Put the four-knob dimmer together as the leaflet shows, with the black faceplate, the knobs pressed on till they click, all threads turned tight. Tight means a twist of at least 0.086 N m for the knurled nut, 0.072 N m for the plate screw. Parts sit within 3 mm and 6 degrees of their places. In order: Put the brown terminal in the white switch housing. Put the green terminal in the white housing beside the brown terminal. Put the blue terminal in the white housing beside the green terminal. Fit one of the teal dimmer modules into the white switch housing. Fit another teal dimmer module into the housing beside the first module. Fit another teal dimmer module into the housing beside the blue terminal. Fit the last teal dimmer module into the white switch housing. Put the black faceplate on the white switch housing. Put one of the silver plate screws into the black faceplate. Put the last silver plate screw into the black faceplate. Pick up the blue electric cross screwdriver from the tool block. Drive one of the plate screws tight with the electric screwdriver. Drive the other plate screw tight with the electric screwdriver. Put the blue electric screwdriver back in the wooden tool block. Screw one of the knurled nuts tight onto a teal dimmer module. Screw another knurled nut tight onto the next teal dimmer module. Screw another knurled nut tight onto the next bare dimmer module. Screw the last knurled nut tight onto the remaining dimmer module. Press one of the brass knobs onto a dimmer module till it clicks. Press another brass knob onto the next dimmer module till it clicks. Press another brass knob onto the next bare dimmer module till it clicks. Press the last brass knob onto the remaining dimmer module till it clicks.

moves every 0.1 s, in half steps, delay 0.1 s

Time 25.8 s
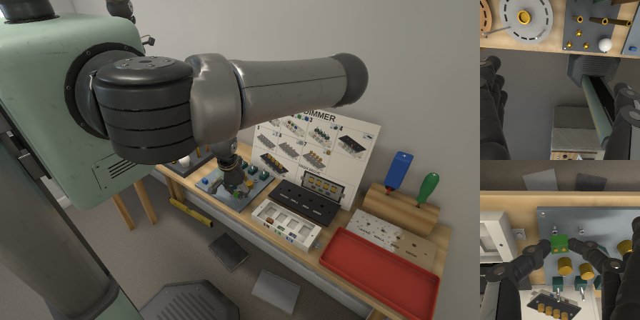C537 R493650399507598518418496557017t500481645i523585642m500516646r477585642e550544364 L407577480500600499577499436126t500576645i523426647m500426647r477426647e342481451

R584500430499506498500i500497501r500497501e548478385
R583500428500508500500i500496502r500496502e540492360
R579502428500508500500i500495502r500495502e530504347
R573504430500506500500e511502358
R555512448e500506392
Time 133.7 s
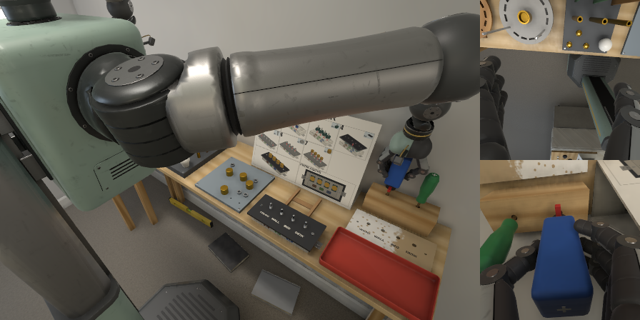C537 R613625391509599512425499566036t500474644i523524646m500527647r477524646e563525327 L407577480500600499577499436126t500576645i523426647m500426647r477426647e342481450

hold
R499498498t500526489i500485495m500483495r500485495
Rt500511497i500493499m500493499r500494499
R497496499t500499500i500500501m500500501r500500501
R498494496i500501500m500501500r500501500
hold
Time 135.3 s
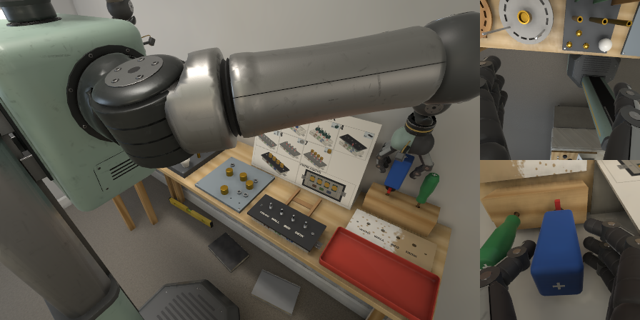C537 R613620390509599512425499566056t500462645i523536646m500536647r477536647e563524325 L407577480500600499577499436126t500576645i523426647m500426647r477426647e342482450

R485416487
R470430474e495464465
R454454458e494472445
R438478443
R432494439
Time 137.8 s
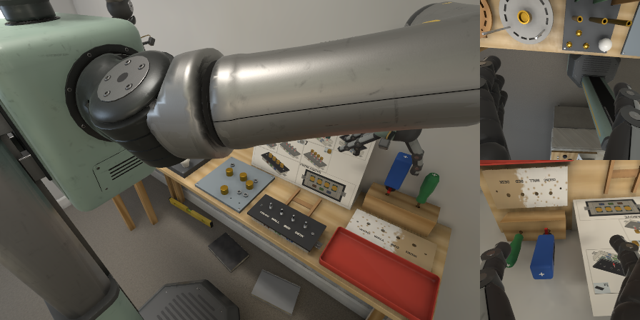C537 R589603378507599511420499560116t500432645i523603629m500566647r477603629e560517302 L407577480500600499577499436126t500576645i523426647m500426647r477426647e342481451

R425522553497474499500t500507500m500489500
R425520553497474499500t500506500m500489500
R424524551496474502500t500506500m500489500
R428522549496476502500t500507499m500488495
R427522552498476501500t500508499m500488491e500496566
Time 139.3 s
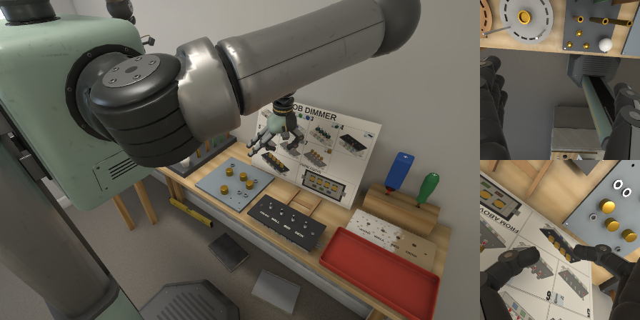C537 R528623423499600505400499491034t500470629i523603629m500521631r477603629e554518357 L407577480500600499577499436126t500576645i523426647m500426647r477426647e342481450

R429524551498474501500t500507501
R425524553498474501500t500504499i500499500m500495498e446516578
R427524552498476501500t500499500m500499500e439514577
R429524551498476501500t500502500i500500499m500501500
R431526550498474501500t500502499i500502498m500497499
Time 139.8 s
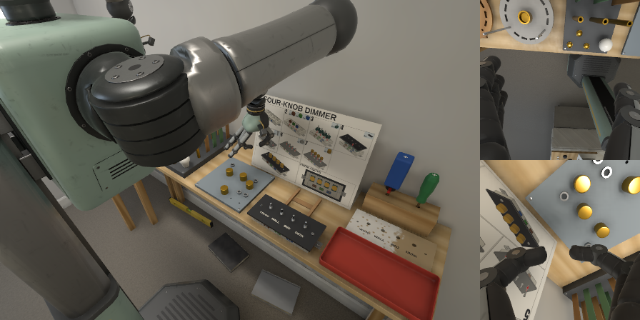C537 R507631438497600501406497467023t500476629i523600632m500517630r477603629e540523378 L407577480500600499577499436126t500576645i523426647m500426647r477426647e342481450

R430530548498474501500t500503500i500502498m500502500
R439542544498476501500
R443556540498474501500
R458570528500476500500i500505495m500501501
R476576515500478500500
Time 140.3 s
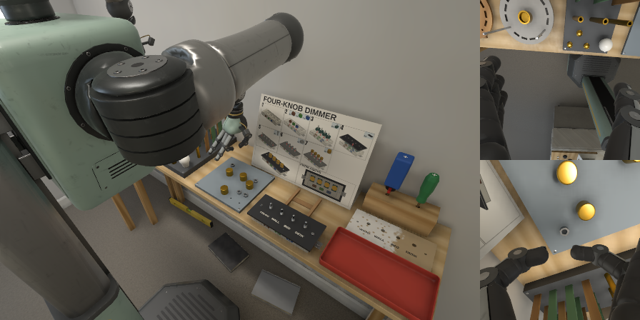C537 R489642451496600498417495445023t500478629i523597634m500519630r477603629e521532394 L407577480500600499577499436126t500576645i523426647m500426647r477426647e342481450

R492564506500486500500
R500546500e482544504
R503524496e494530501
R500508496e497514499
hold
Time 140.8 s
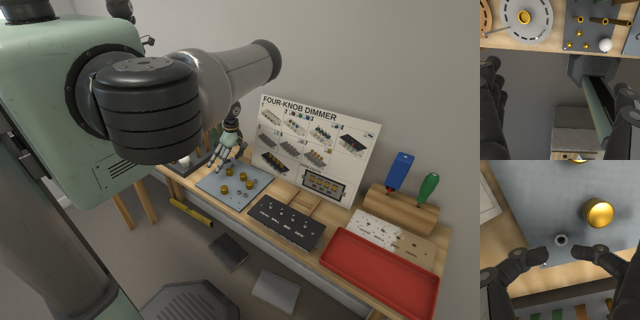C537 R485657454496600496423494436024t500478629i523598633m500520631r477603629e513543398 L407577480500600499577499436126t500576645i523426647m500426647r477426647e342481450

hold
hold
hold
R503498496
hold
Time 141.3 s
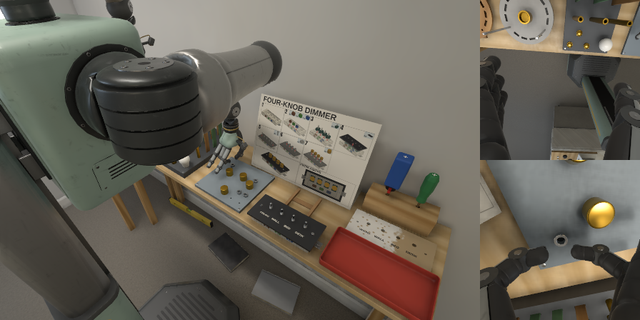C537 R485657454496600497423495437024t500478629i523598633m500520631r477603629e513544398 L407577480500600499577499436126t500576645i523426647m500426647r477426647e342481450

hold
hold
R506492475500502500500
R512488450500504500500
R519490423500508500500
R523496403501510502500
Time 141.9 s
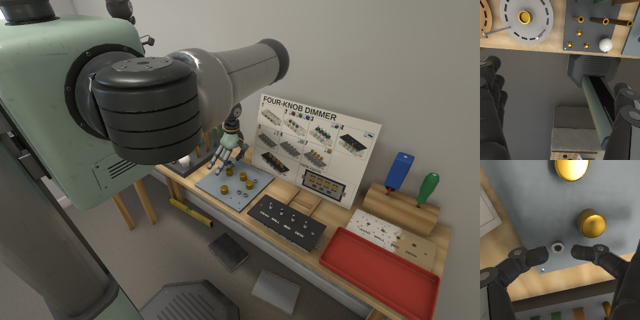C537 R487656449496600497422495438024t500478629i523598633m500520631r477603629e519542395 L407577480500600499577499436126t500576645i523426647m500426647r477426647e342481450

R527498392501512502500
R525498393498512501500
R524500396498512501500e560492443
R522502401498510501500
R520506420498508501500
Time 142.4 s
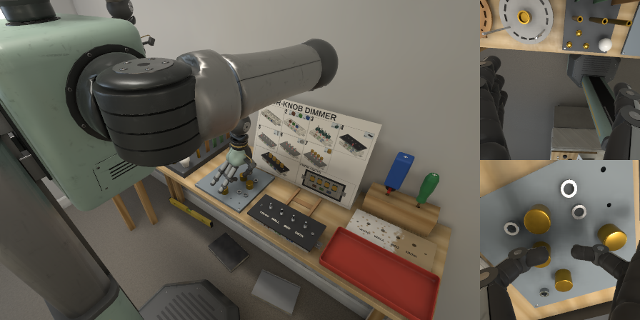C537 R494656422495600498416495447024t500478629i523598633m500520631r477603629e540540379 L407577480500600499577499436126t500576645i523426647m500426647r477426647e342481450

R513510443498506501500
R507508468
hold
R499498498500500500500
hold
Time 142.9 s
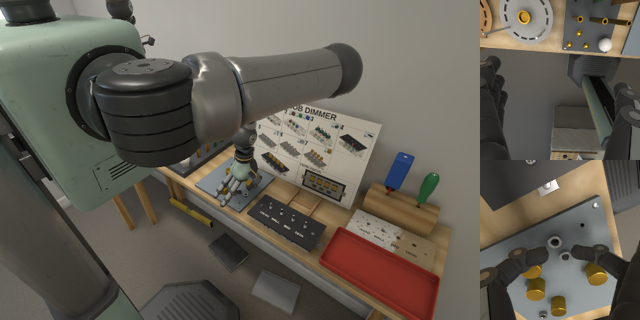C537 R498658409495600497413494450024t500478629i523598633m500520631r477603629e546541371 L407577480500600499577499436126t500576645i523426647m500426647r477426647e342482450

R501500497
R506512499
R508524503
R505528502
R502524499
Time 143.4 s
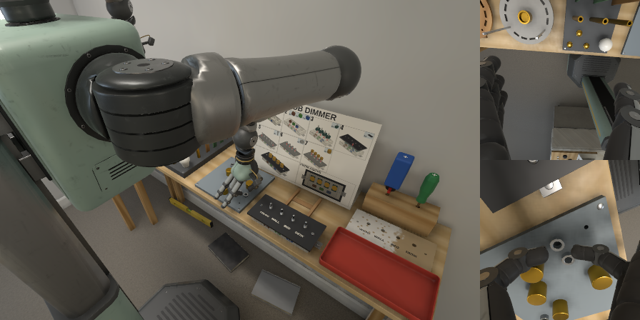C537 R498660409495600497413494450024t500478629i523598633m500520631r477603629e546543371 L407577480500600499577499436126t500576645i523426647m500426647r477426647e342482450

R499514498502500499500
hold
hold
hold
Rt500502500m500498500
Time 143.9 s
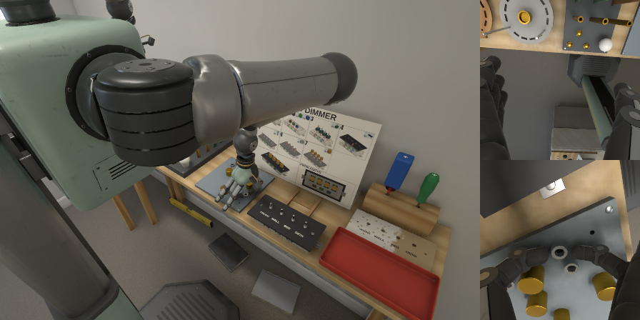C537 R498664410495600497413495450023t500479629i523598633m500519631r477603629e545545371 L407577480500600499577499436126t500576645i523426647m500426647r477426647e342482450

Rt500505500m500495500
Rm500495500
R501498497t500504500m500495500
Rt500503500m500495500
Rt500500499i500504496m500497498
Rt500503497i500502498m500492495r500497503
Rt500506495i500498501m500487491r500494505
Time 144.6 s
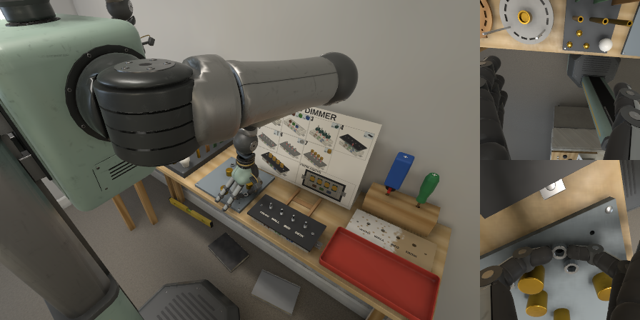C537 R498664410495600497413495450014t500483629i523598633m500515631r477603629e545545371 L407577480500600499577499436126t500576645i523426647m500426647r477426647e342482450

R501496497t500507496i500496503m500488493r500492506
R501482497t500508496i500496503m500487494r500493505
R500462496500498500500i500497502r500494505
R509444487500492500500t500509496r500493504
R521436475500484500500m500486493r500493504
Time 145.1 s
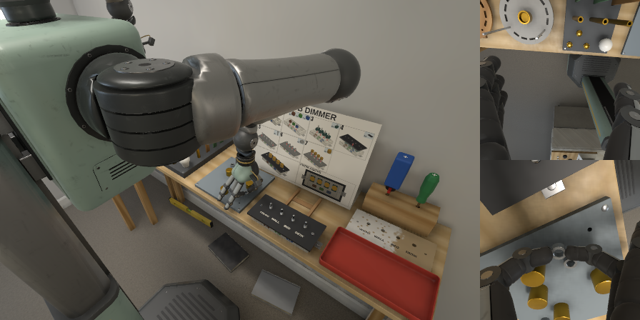C537 R499660409496600497414495450012t500483628i523590640m500513630r477594636e546542370 L407577480500600499577499436126t500576645i523426647m500426647r477426647e342482450

R541450456500476500500i500501499r500496503e528450460
R560472439500472500500e536464441
R565488432500472500500e541494419 Le506500504
R560496434500474500500e535504420
R551502448499478498500e525500440
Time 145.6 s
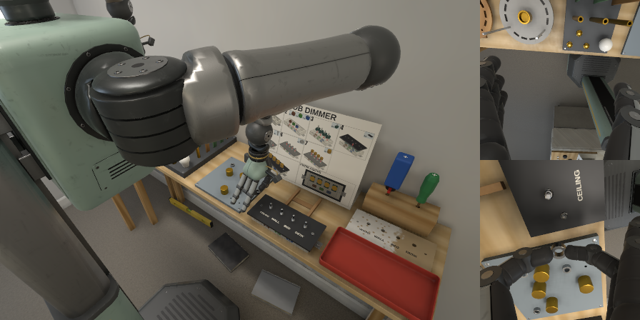C537 R511649397497600497426495432012t500483629i523584643m500513631r477588641e556533355 L407577480500600499577499436126t500576645i523426647m500426647r477426647e342481451

R532504465499486498500e515508457
R514504482498492501500
R504500494
hold
hold
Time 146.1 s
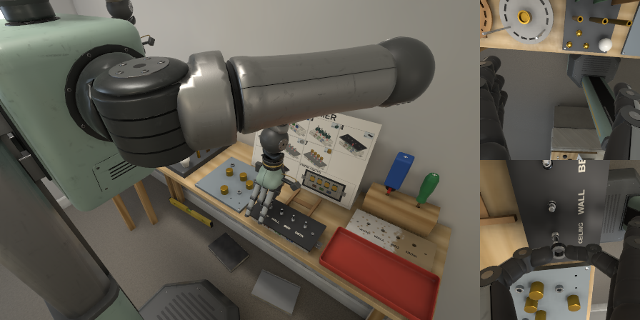C537 R519650389497600495436494424012t500483629i523584643m500513631r477589640e560534345 L407577480500600499577499436126t500576645i523426647m500426647r477426647e342482451

R499500498
hold
R499500498
hold
R499500498
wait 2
R502506499
R504512500
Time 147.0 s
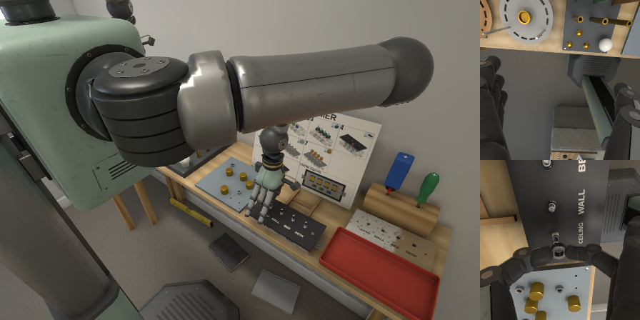C537 R519650389497600495435495424012t500483629i523584643m500513631r477589640e559534345 L407577480500600499577499436126t500576645i523426647m500426647r477426647e342482451

R504514500
R502514499502500499500
R501514497
R501516497
R499514498
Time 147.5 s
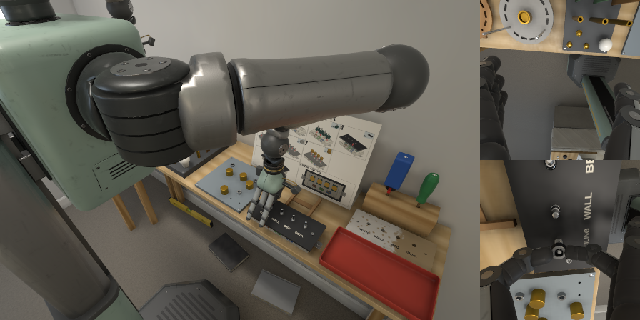C537 R520655389497600496435495424012t500483629i523584643m500513631r477589640e559537345 L407577480500600499577499436126t500576645i523426647m500426647r477426647e342482451

R499510498
R499506498
R501506497
R501504497
hold
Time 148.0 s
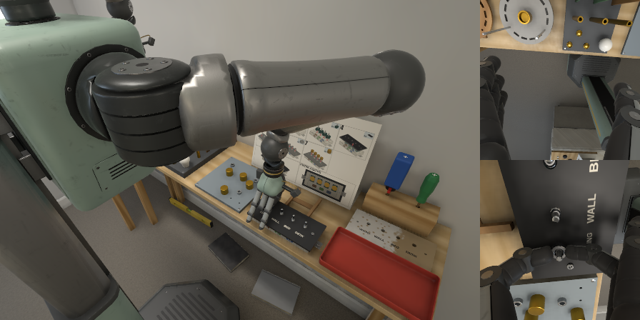C537 R520657390497600496435495424012t500483629i523584643m500513631r477589640e559539346 L407577480500600499577499436126t500576645i523426647m500426647r477426647e342482451

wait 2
Rt500505498i500502499m500492496
R501500497t500499500i500501500m500499500
Rm500501500
Rt500499500
Rt500499500i500499500m500501500
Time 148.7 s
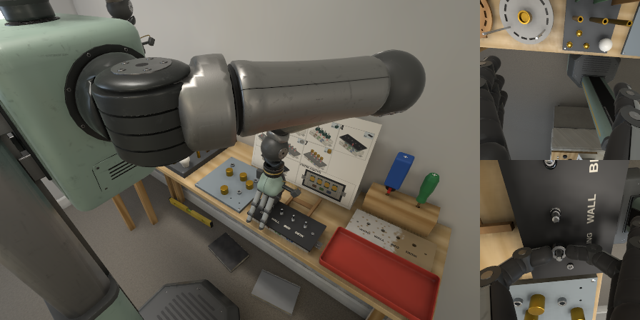C537 R520657390497600496435495424014t500482629i523584643m500514631r477589640e559539346 L407577480500600499577499436126t500576645i523426647m500426647r477426647e342482451

R499498498t500498500i500501500m500501500r500501499
Rt500496500i500502499m500504500r500502498
R496500497t500496500i500504498m500505499
R478500501505500496500t500498500i500504498m500504499r500505497
R467500500508500494500t500501500i500508494m500501499r500511492
R498500481i500506496r500510493
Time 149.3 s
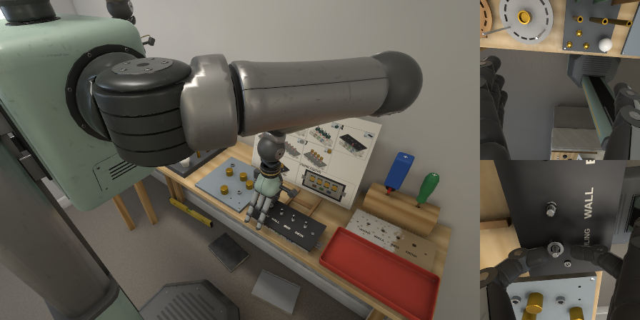C537 R517657390499600498435498424023t500479628i523588641m500519630r477588641e559539347 L407577480500600499577499436126t500576645i523426647m500426647r477426647e342482451

R539498466m500499500r500507495e515508442
R553500482i500505497r500505496e512512450
R537502514i500506496r500504496e501506493
R496500539i500508494r500505496e489504538
R456498543i500508494e481508559
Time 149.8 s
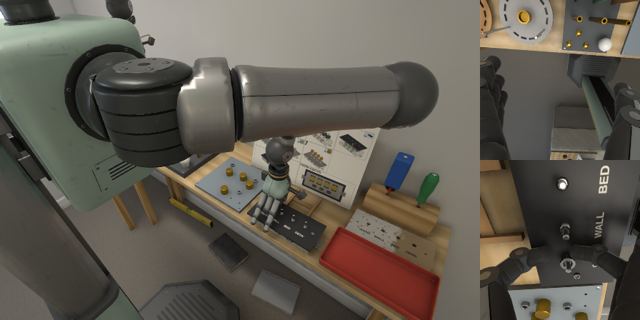C537 R524657388500600499435499424021t500480629i523593637m500518630r477596635e560541340 L407577479500600499577499436126t500576645i523426647m500426647r477426647e342481451

R442498518502500499500i500506495r500506494
R458498486r500504497
R504498456i500502498
R544498453r500503497
R556502478r500502498
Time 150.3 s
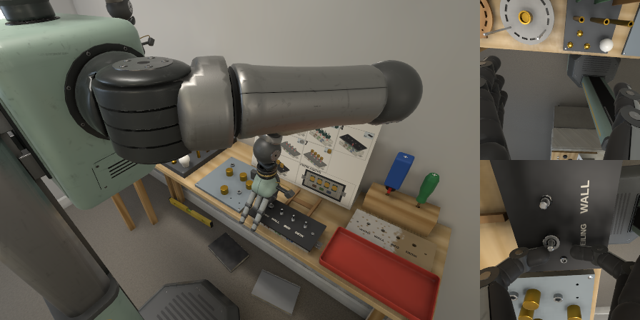C537 R518657389501600500436501423023t500478630i523601630m500518631r477601631e559542344 L406577480500600499577499436126t500576645i523426647m500426647r477426647e342481451

R537502514i500503497r500501499
R495498542t500501500
R456498543
R442498518e489504538
R456498487
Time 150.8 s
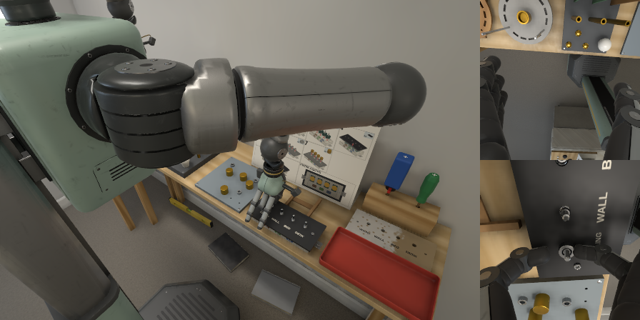C537 R519657393500600500436500423023t500480629i523600631m500521631r477602629e559542344 L408577479500600499577500436126t500576645i523426647m500426647r477426647e342481451

R502500457
R545500455
R558500477
R537500514
R495498542
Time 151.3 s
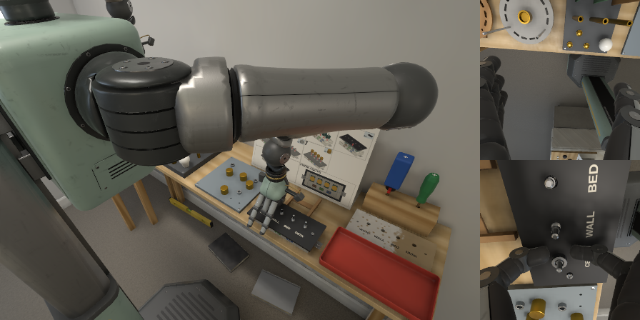C537 R523658387500600499436500423021t500479629i523600631m500518631r477602629e560542339 L407577480500600499577499436126t500576645i523426647m500426647r477426647e342481451

R455500541
R442498518
R456498490e495504513
R502500457e511492471
R542498454
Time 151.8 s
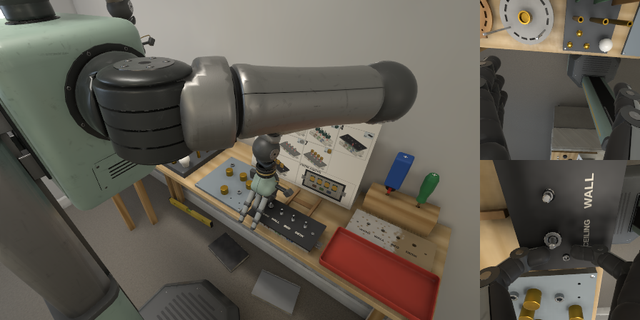C537 R516658390501600499436500423021t500480629i523600631m500519631r477602629e558543347 L407577480500600499577499436126t500576645i523426647m500426647r477426647e342481451

R554500479
R537502514
R494500540
R454498544
R442496518
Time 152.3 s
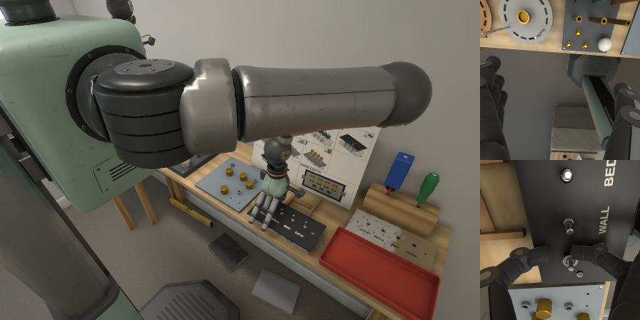C537 R523658390501600498436499423023t500480629i523600631m500520630r477602629e560542343 L408577479500600499577500436126t500576645i523426647m500426647r477426647e342481451

R460498486
R504500456
R544500453e518484445
R556500478
R537500514
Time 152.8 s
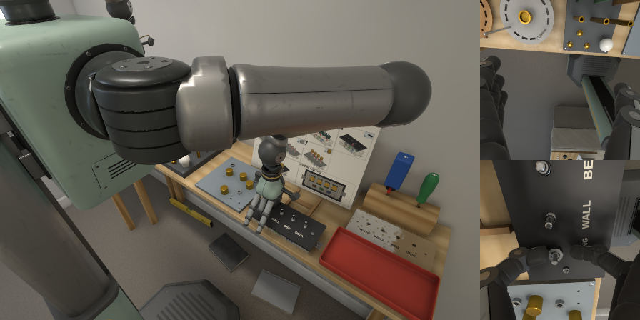C537 R522658386501600499436500423022t500479630i523600631m500518631r477602629e560542341 L407577480500600499577499436126t500576645i523426647m500426647r477426647e342481451

R493498541
R454498544
R442498518
R458500486
R502500457
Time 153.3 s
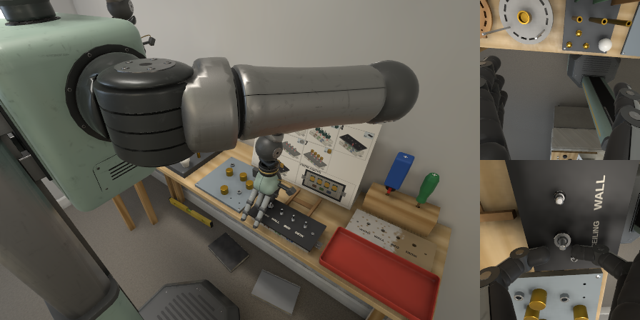C537 R517658392500600499436500423021t500480629i523600631m500519631r477602629e558543347 L407577480500600499577499436126t500576645i523426647m500426647r477426647e342481451

R545498455
R556500478
R537502514e501492502
R494498540e489498543
R459498544e482508557
